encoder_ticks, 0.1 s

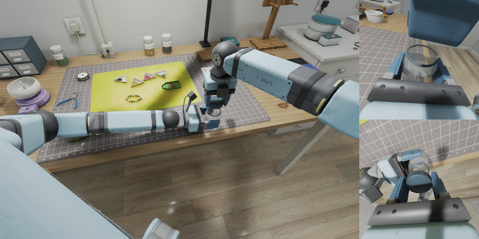R joints 80 -11 -93 58 -98 84 -148, 604 185 138, 0 0 -100, 62 -78 0, 53. L joints 28 46 -58 98 18 7 -150, 605 184 53, 67 -74 -9, -74 -67 0, 63. Torso joints 269. Camera 134 42 576, 56 35 -75, 53 -85 0
2959,1920,994,2713,933,3006,362,53,2362,2568,1393,3166,2253,2129,338,63,269

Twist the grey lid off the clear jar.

2959,1920,994,2713,933,3006,362,43,2362,2568,1394,3166,2253,2129,338,94,269
